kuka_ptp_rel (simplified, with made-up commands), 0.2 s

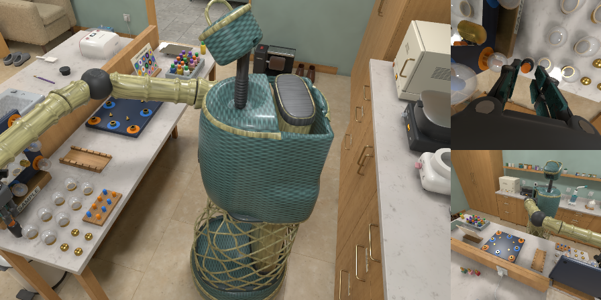R joints 102 -2 84 67 94 89 -3, 827 255 130, 17 -6 -98, -93 32 -18, 30. Torso joints 560. Base. Camera 149 870 1015, -4 -71 -70, -100 4 2

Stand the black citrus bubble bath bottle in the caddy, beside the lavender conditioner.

PTP_REL {A1 -0.43, A2 -0.08, A3 -0.30, A4 -0.20, A5 -0.26, A6 -0.41, A7 -0.10}
